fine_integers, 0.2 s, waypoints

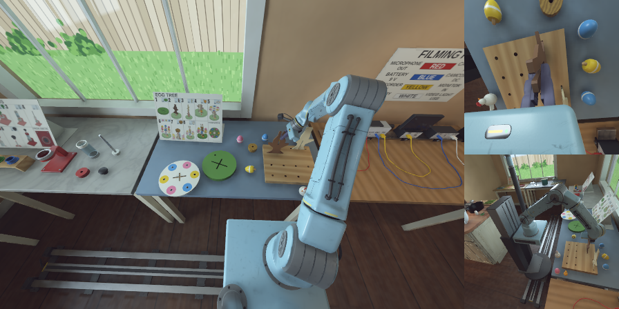R 610 -63 168, 1 50 -87, 100 -2 0, 5. Base. Head 2 53. Camera 14 187 776, 61 2 -80, 4 -100 0
61043,-6291,16795,-19517,-19078,-5182,538,0,0,0,354,9200

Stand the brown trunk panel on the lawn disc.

61035,-6090,19195,-19552,-18927,-5138,68,3,-33,0,197,9187
